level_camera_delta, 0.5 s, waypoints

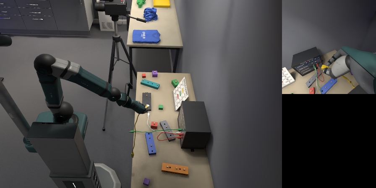R 42 971 806, 42 72 56, 68 16 -72, 1, tips 16 35 123, 16 57 125, 7 45 63. Base. Camera 1423, 1 73 69, 100 -2 0

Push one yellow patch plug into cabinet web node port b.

R500500501500500500499t503528487i506471485m500500500 B662481359
